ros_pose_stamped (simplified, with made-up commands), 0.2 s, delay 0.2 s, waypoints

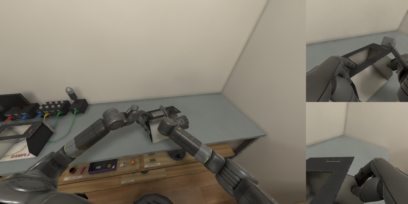R 543 -25 923, 50 5 -86, 50 -83 24, 0, tips 15 41 124, 21 53 125, 5 52 125, -12 47 121, -28 49 109. L 425 145 995, 10 -67 -74, -97 -23 7, 72, tips 15 12 123, 15 -107 123, 6 -43 74, -10 -40 66, -21 -39 59. Base. Camera 74 25 1465, 74 21 -64, 27 -96 0
right_pose: {position: {x: 0.5434, y: -0.0252, z: 0.9233}, orientation: {x: 0.922, y: 0.284, z: 0.257, w: 0.052}}
right_gripper: {position: 0.0000}
right_thumb: {thumb_x: 0.0151, thumb_y: 0.0405, thumb_z: 0.1241}
right_index: {index_x: 0.0209, index_y: 0.0527, index_z: 0.1253}
right_middle: {middle_x: 0.0047, middle_y: 0.0519, middle_z: 0.1250}
right_ring: {ring_x: -0.0116, ring_y: 0.0467, ring_z: 0.1206}
right_little: {little_x: -0.0279, little_y: 0.0490, little_z: 0.1092}
left_pose: {position: {x: 0.4249, y: 0.1446, z: 0.9954}, orientation: {x: 0.739, y: -0.568, z: 0.261, w: 0.249}}
left_gripper: {position: 0.0723}
left_thumb: {thumb_x: 0.0147, thumb_y: 0.0122, thumb_z: 0.1230}
left_index: {index_x: 0.0154, index_y: -0.1068, index_z: 0.1230}
left_middle: {middle_x: 0.0062, middle_y: -0.0434, middle_z: 0.0738}
left_ring: {ring_x: -0.0096, ring_y: -0.0404, ring_z: 0.0656}
left_little: {little_x: -0.0214, little_y: -0.0394, little_z: 0.0592}
base: {forward: 0.0000, left: 0.0000, turn_left: 0.000}

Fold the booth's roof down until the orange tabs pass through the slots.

right_pose: {position: {x: 0.5437, y: -0.0246, z: 0.9174}, orientation: {x: 0.923, y: 0.283, z: 0.255, w: 0.051}}
right_thumb: {thumb_x: 0.0111, thumb_y: 0.0542, thumb_z: 0.1190}
right_index: {index_x: 0.0201, index_y: 0.0432, index_z: 0.1214}
right_middle: {middle_x: 0.0045, middle_y: 0.0442, middle_z: 0.1208}
right_ring: {ring_x: -0.0114, ring_y: 0.0433, ring_z: 0.1197}
right_little: {little_x: -0.0277, little_y: 0.0497, little_z: 0.1092}
left_pose: {position: {x: 0.4243, y: 0.1429, z: 0.9917}, orientation: {x: 0.741, y: -0.568, z: 0.258, w: 0.247}}
left_gripper: {position: 0.0715}
left_thumb: {thumb_x: 0.0150, thumb_y: 0.0118, thumb_z: 0.1230}
left_index: {index_x: 0.0150, index_y: -0.1068, index_z: 0.1229}
left_middle: {middle_x: 0.0062, middle_y: -0.0432, middle_z: 0.0745}
left_ring: {ring_x: -0.0096, ring_y: -0.0405, ring_z: 0.0652}
left_little: {little_x: -0.0209, little_y: -0.0394, little_z: 0.0586}
base: {forward: 0.0002, left: 0.0006, turn_left: 0.000}
